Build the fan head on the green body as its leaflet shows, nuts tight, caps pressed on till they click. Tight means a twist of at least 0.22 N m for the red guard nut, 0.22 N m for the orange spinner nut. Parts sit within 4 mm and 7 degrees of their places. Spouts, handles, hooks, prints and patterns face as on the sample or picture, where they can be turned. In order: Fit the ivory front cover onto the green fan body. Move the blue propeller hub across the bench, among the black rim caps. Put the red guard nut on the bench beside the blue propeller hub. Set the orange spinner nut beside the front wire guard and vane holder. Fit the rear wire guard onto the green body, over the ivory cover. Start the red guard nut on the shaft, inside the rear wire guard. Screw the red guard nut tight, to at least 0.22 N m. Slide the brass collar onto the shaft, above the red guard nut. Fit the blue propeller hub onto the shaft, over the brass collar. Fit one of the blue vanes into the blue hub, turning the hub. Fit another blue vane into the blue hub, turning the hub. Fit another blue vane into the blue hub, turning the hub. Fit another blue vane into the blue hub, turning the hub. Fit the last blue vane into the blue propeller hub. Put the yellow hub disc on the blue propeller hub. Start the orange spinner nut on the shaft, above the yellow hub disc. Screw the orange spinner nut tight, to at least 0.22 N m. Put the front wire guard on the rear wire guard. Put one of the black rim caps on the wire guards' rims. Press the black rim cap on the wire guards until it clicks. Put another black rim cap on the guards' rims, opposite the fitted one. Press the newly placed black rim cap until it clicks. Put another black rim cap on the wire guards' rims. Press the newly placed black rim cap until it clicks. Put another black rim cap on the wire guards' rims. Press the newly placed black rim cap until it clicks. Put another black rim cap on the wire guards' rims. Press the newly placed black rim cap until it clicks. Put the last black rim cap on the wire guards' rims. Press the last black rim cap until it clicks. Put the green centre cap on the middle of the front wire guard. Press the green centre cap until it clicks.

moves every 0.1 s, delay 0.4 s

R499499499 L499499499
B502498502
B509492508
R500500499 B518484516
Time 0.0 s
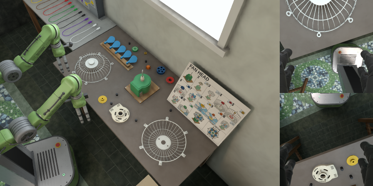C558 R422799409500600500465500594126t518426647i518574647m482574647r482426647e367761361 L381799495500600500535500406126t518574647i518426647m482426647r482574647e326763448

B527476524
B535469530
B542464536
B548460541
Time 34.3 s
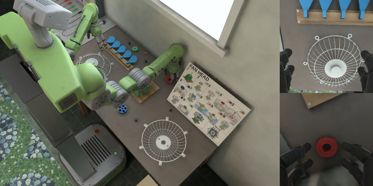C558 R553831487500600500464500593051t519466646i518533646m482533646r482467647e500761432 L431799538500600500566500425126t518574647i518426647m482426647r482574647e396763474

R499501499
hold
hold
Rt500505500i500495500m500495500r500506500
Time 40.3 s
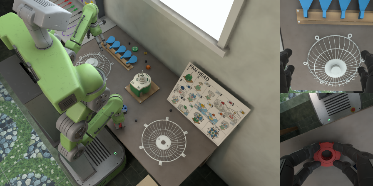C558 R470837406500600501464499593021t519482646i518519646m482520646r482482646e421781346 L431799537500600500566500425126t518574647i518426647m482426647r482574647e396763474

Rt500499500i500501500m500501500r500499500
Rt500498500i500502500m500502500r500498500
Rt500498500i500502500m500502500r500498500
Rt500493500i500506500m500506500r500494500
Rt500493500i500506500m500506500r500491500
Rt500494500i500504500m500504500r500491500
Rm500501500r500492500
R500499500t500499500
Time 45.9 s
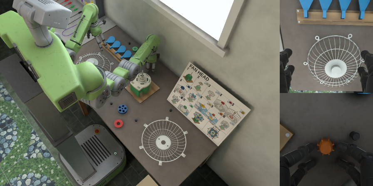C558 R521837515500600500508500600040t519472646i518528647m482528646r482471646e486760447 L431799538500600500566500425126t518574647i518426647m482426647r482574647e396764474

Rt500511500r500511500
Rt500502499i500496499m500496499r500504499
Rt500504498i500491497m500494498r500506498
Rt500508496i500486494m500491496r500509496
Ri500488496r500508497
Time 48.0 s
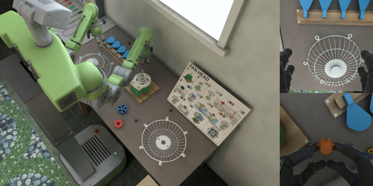C558 R504819512501600501475500597023t519480646i518519646m482508642r482491642e475768440 L430799538500600500566500425126t518574647i518426647m482426647r482574647e396763474

R449518490499471501500
R457528491500477501500
R471533493500485501500
R486529496500492500500
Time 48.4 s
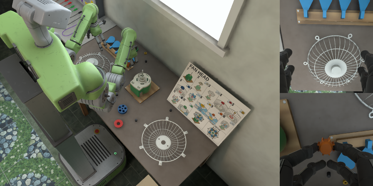C558 R481820508501600500434501575023t519480646i518519646m482508642r482491642e464773434 L431799538500600500566500425126t518574647i518426647m482426647r482574647e396763474

R496519498
R499509499
hold
hold
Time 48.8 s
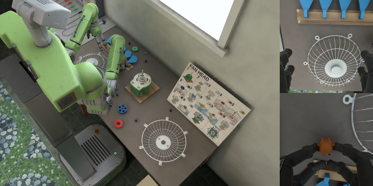C558 R468832505501600500418501557023t519480646i518519646m482508642r482491642e458779429 L430799538500600500566500425126t518574647i518426647m482426647r482574647e396764474

hold
R500500498
R501502498
R501504498
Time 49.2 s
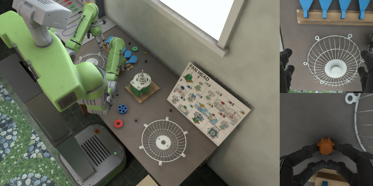C558 R468834506501600500417501556023t519480646i518519646m482508642r482491642e458779429 L431799538500600500566500425126t518574647i518426647m482426647r482574647e396764474

R500505499500501500500
R500505499
R500504499
R500503499
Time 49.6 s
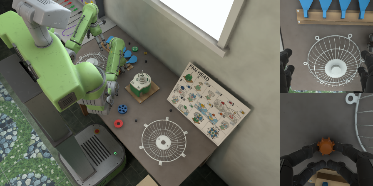C558 R468835505501600500417501556023t519480646i518519646m482508642r482491642e458780429 L431799538500600500566500425126t518574647i518426647m482426647r482574647e396764474

hold
hold
hold
Rt500505499i500494498 Lt500494500i500506500m500506500r500494500
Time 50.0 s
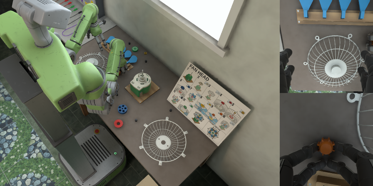C558 R468837505501600500418501557023t519480646i518519646m482508642r482491642e458780429 L431799538500600500566500425126t518574647i518426647m482426647r482574647e396764474

Rt500499500i500499500 Lt500489500i500511500m500511500r500489500
Ri500501500m500501500r500499500 Lt500489500i500511500m500511500r500489500
Rt500499500i500502500m500502500r500498500 Lt500491500i500511500m500511500r500489500
Rt500499500i500502500m500503500r500497500 Lt500494500i500511500m500511500r500489500
Rt500498499i500503500m500504500r500496500 Lt500495500i500511500m500511500r500489500
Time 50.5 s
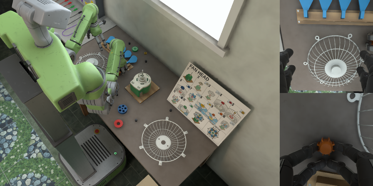C558 R468837505501600500418501557025t519479646i518520646m482508642r482491642e458780429 L431799538500600500566500425119t518567647i518433647m482433647r482567647e396764474

Rt500494499i500507500m500512502r500489502 Lt500495500i500511500m500511500r500489500
Rt500494500i500508500m500513503r500488503 Lt500493500i500511500m500511500r500489500
Rt500497501i500508501m500512503r500489503 Lt500492500i500511500m500511500r500489500
Rt500501501i500506501m500507502r500493502 Lt500491500i500511500m500511500r500489500
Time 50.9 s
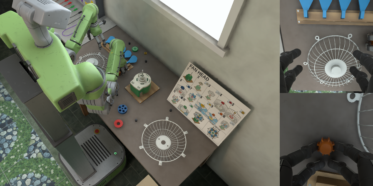C558 R468837505501600500418501557028t519477646i518521646m482511642r482489642e458780429 L431799538500600500566500425095t518557647i518447647m482447647r482553647e396764474

Lt500491500i500512500m500512500r500488500
Rt500501500m500502501r500498501 Lt500491500i500512500m500512500r500488500
Ri500503501 Lt500492500i500512500m500512500r500488500
Ri500502501 Lt500490500i500512500m500512500r500488500
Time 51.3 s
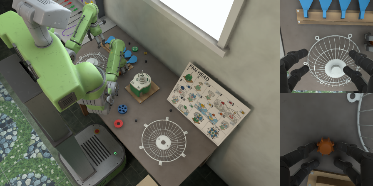C558 R468837505501600500418501557040t519472647i518528646m482524646r482476646e458780429 L431799538500600500566500425072t518548647i518460647m482460647r482540647e396764474

Rm500501500 Lt500488500i500506500m500506500r500494500
Ri500501501m500501500 Lt500487500i500505500m500505500r500495500
Lt500497499i500503499m500503499r500497499
Ri500501501 Lt500491497i500516495m500516495r500484495
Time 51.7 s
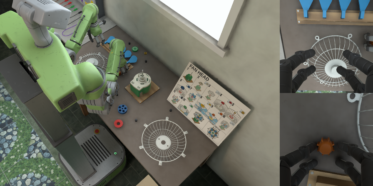C558 R468837505501600500418501557040t519474647i518529646m482526646r482474647e458780429 L431799538500600500566500425046t518536647i518474647m482474647r482526647e396764474

Ri500500501 Lt500497500i500501500m500501500r500499500
Lt500497501
R500500499500500500500 Lt500499501i500493502m500493502r500507502
hold
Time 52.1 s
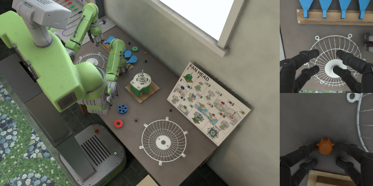C558 R468837505501600500418501557039t519474647i518529647m482527646r482474647e458780429 L430799538500600500566500425027t518525646i518482646m482482646r482518646e396764474

hold
hold
R500498498i500500501
R500493498
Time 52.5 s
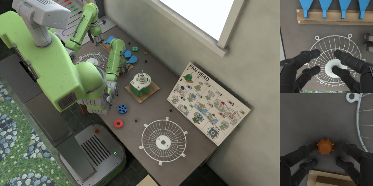C558 R468837505500600500418500557039t519474647i518528647m482527646r482474647e458780429 L430799538500600500566500425026t518521646i518479647m482479647r482521647e396764474

R501482499i500499500 L506499497500501500500
R503470499i500498499 L516499494500502500500
R513460496 L530497490501506500500
R528455492500501500500 L545495484501510500500
R543456487500502500500 L554493479500515500500
R553462481499502500500e512488500 L557491475500519500500e523494506
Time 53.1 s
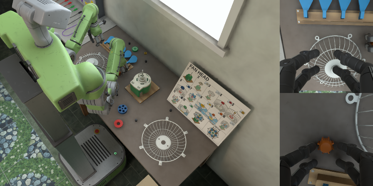C558 R468832505501600500418500557038t519474647i518528648m482527646r482474647e458779429 L432799537500600500565500424026t518521646i518479647m482479647r482521647e397763474

R557469476499503500500e513493500 L555489471500523499500e524495504
R559475473499503500500e514496499 L551488468500525499500e523494501
R558480468500503500500 L547486466500527499500
R557484463500504500500 L544487464500528499500
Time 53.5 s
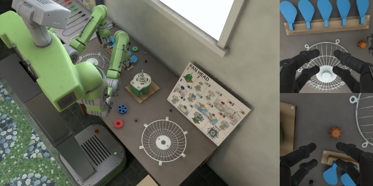C558 R481815502501600501419500558037t519474647i518527647m482527646r482474647e464773429 L450797531499600500552501415026t518521646i518479647m482479647r482521647e405761476

R554489457499504500500 L542487462499529499500
R551492454499504500500 L539487460499531499500
R548496450499504500500 L537487459500532500500
R544499447499505499500 L534488459500532500500
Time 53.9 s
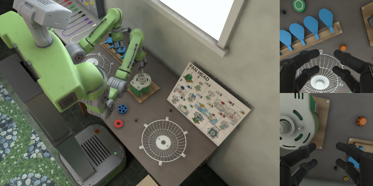C558 R505806491500600501421500562037t519474647i518527647m482527646r482474647e474771424 L471793518499600501518501402026t518521646i518479647m482479647r482521647e414757476

R539501444499505499500 L531489458500533499500
R535503442500505500500 L529490456499533499500
R530504440500505500500 L527490455499534499500
R527506438499506499500 L525491455500534500500
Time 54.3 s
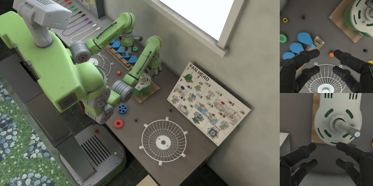C558 R525803471500600501425499566037t519474647i518527647m482527646r482474647e480768414 L488788502499600501474500403026t518521646i518479647m482479647r482521647e423752472

R523507437499506499500 L523493454500534500500
R519508435499505500500 L522495453499534499500e517491484
R516507434499505500500 L520496453499535499500e515490483
R513507435499505500500 L518497453499535499500
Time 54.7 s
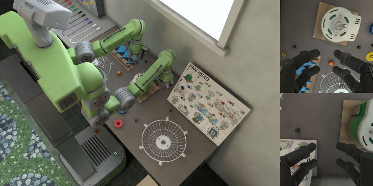C558 R539804447500600501430499572037t519474647i518527647m482527646r482474647e481770403 L500784484500600500432500427026t518521646i518479647m482479647r482521647e431749467

R510508435499505500500 L516500452500535500500
R508508434499505500500 L515501451500535500500
R506507433499506500500 L513504451499534499500
R505506433499506499500 L512506450499534499500
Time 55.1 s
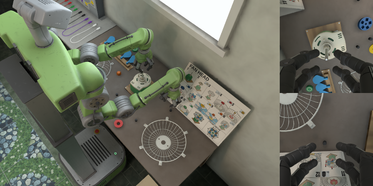C558 R548808420500600501436499577037t519474647i518527647m482527646r482474647e479772393 L509782464500600501405500468026t518521646i518479647m482479647r482521647e437745459

R503506433499505499500 L510510450499534500500
R501506433499505500500 L509512450499534500500
R500505434499505500500 L508517450499532499500
R500503436499505500500 L507522450500531499500
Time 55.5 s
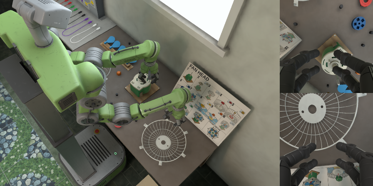C558 R551811393499600501442499582037t519474647i518527647m482527646r482474647e478773385 L516783444500600501401499517026t518521646i518479647m482479647r482521647e444746450

R499503445499504500500 L505529453500530499500
R498503458499503500500 L503535456499528499500
R498505475499502500500 L501542463499523499500
R498509490 L500548472499516499500
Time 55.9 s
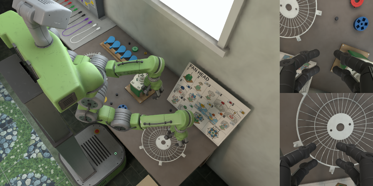C558 R552814365500600501448499585037t519474647i518527647m482527646r482474647e480773378 L520790423499600500420499560026t518521646i518479647m482479647r482521647e449751440

R498508498 L499545484500509499500
R499504501 L499534494500504499500
R499500501 L499520500
L498509501
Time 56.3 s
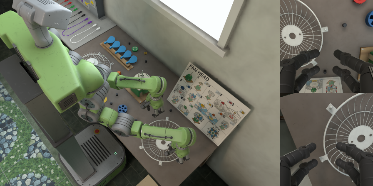C558 R552816350499600501452499587037t519473647i518527647m482527646r482474647e481774374 L522805405499600501447499585026t518521646i518479647m482479647r482521647e451757432

hold
hold
hold
hold
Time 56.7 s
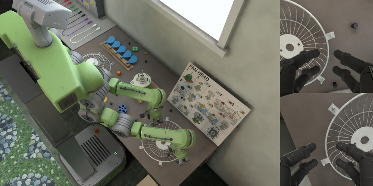C558 R552818350499600500452499587037t519474647i518527647m482527646r482474647e481775374 L522818403500600501452499588026t518521646i518479647m482479647r482521647e450760432

R498499501
R497499502 L498498501
hold
hold
hold
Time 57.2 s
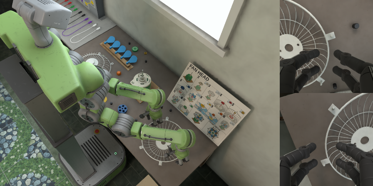C558 R551818350499600500452499588037t519474647i518527647m482527646r482474647e481775374 L522818403500600501452499587026t518521646i518479647m482479647r482521647e450760432

R499508500t500502500i500497500m500498500r500502500 L498508501e501507500
R500517500t500505500i500494500m500495500r500505500 L499518501499500500500
R499523500i500495500 L498525502
R500521500499500499500t500502499i500497499r500503499 L500521501
R498519500t500505499i500492498m500492498r500508498 L498520501
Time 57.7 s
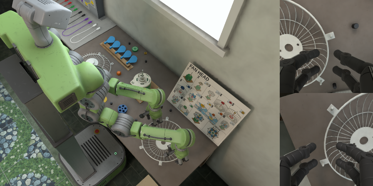C558 R551818350499600500452499588037t519474647i518526647m482527646r482474647e481776374 L522818403500600501452500587026t518521646i518479647m482479647r482521647e450761432

R499512500t500501500i500498500m500498500r500502500 L498513500
R498506500t500504500i500494499m500495499r500505499 L498507500
Rt500498501i500503501m500503501r500497501
hold
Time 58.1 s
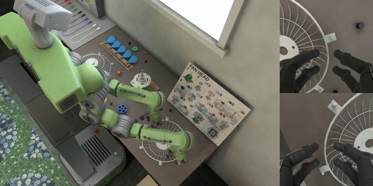C558 R551828350499600500452500588026t519478646i518521646m482522646r482479646e480781375 L522827403500600500452500587026t518521646i518479647m482479647r482521647e450764432

Rm500503501
Rt500503500i500497500m500498500r500502500 Lt500498500i500503500m500503500r500497500
Rt500505500i500495500m500495500r500504500 Lt500495500i500505500m500505500r500495500
Rt500505500i500495500r500504500 Li500505500m500505500r500495500
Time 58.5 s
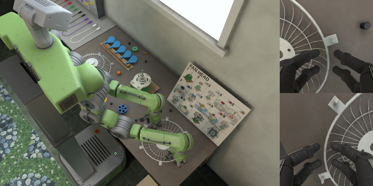C558 R551830350500600500452500587021t519480646i518518646m482519646r482481646e479782375 L522830403500600500452500587026t518521646i518479647m482479647r482521647e450765432

Rt500505500i500495500m500495500r500504500 Lt500495500i500505500m500505500r500495500
Rt500505500i500495500m500495500r500504500 Lt500495500i500505500m500505500r500495500
Rt500505500i500495500m500495500r500504500 Lt500495500i500505500m500505500r500495500
Rt500505500i500495500m500495500r500504500 Lt500495500i500505500m500505500r500495500
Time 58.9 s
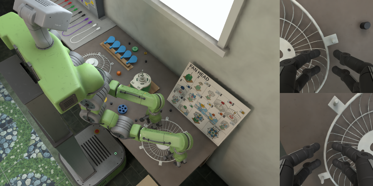C558 R551830350500600500452500587017t519483647i518516647m482517646r482482646e479782375 L522830403500600500452500587020t518518646i518482647m482482647r482518647e450765432

Rt500505500i500499500m500495500r500504500 Lt500495500i500505500m500505500r500495500
R499499500t500505500m500498500r500504500 Lt500495500i500501500m500505500r500495500
Rt500502500m500500499r500504501 Lt500495500m500500499r500495500
Rt500500499m500500499r500504500 Lt500494497i500512495m500511495r500490496
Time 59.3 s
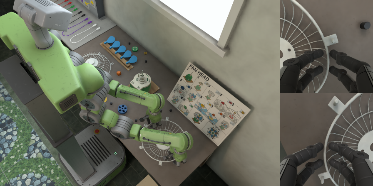C558 R551830350500600500452500587006t519489647i518511647m482512647r482487646e479782375 L522830403500600500452500587008t518512646i518488647m482488647r482512647e450765432

Rr500505500 Lt500482489i500531482m500530482r500473483
Rt500514494i500481491m500481492r500518491 Lt500471480i500544467m500544467r500460468
Rt500527485i500463477m500464478r500533477 Lt500469477i500545463m500545463r500457463
Rt500528483i500461473m500461474r500536473 Lt500469477m500544464
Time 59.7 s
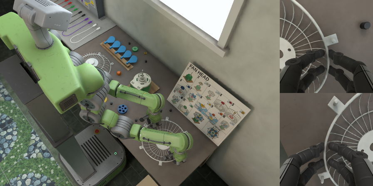C558 R551830350500600500452500587003t519492647i518511647m482511647r482491647e479782375 L522830403500600500452500588002t518507647i518489647m482489647r482507647e450765432

Rt500526484i500464476m500464476r500534475 Li500544464
R499498500t500529480i500460471m500461471r500538470
Rt500531478i500457467m500457467r500541466
Rt499533476i500456464m500456465r500542463
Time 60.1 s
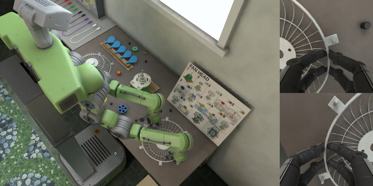C558 R551830350500600500451500587000t519495646i518509646m482509646r482495646e479782375 L522830403500600499452501588000t519506646i518492646m482492646r482506646e450765433

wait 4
L497498501
hold
hold
hold
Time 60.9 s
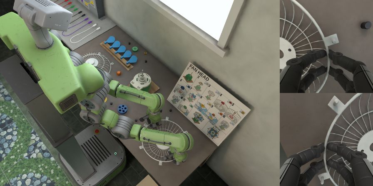C558 R551830350499600501451499587000t519495646i518509646m482509646r482495646e480782374 L522830403501600499452501588000t519506646i518492646m482492646r482506646e450765433

R499493500 L498494500
R499487501 L498487501
R498478505 L498477506
R497471513 L497471514
R495472532 L495473532
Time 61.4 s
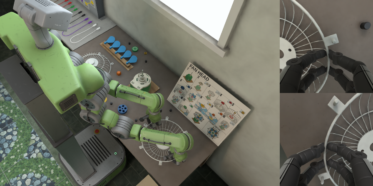C558 R551830350499600501451499587000t519495646i518509646m482509646r482495646e480782374 L522830403500600499452501587000t519506646i518492646m482492646r482506646e449765433

R493478550499501499500 L493479550500501501500
R491487561 L493487562t499469477m500544465
R491494561499501500500 L493493562501501501500
R493499549 L494498550
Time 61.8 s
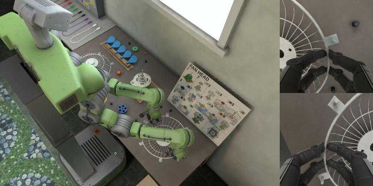C558 R551820356500600501451499587000t519495646i518509646m482509646r482495646e479778376 L521820409501600499452502588000t519506646i518492646m482492646r482506646e448766436

R495499533500501499500 L496499533
R497500515 L498499516
hold
R498499500 L498499500
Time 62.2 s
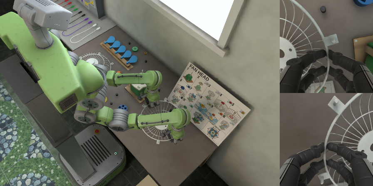C558 R548817380499600500452499588000t519495646i518509646m482509646r482495646e475778383 L519817433501600498453503588000t518506645i518492646m482492646r482506646e444770448

hold
hold
Re499493500 B493497500
Re497489501 Le503499499 B480491500
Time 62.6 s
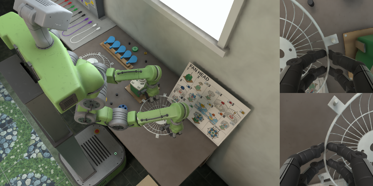C558 R548817383499600501453499588000t519495646i518509646m482509646r482495646e474779384 L519817437501600498453502588000t518506645i518492646m482492646r482506646e444770449

B465484500
B454478500
Rt500533475i500456465r500542464 B447475499
L498497497502500501500 B444474499
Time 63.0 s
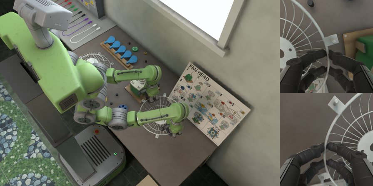C558 R547818382499600500453499588000t519495646i518509646m482509646r482495646e472777380 L518817435500600498453502588000t518506645i518492646m482492646r482506646e442771446

R500499501498501499500 L500499501 B446475499
B453478500
B463483500
R500499504498500498500 Li500544465m500543466r500457462 B477489500
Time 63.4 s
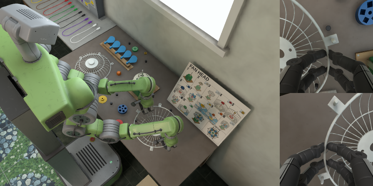C558 R536817358499600502453498588000t519495646i518509646m482509646r482495646e463776359 L508816412501600499453501588000t518506645i518492646m482492646r482506646e433771425

L499500504501500501500 B490495500
hold
L501501504
hold
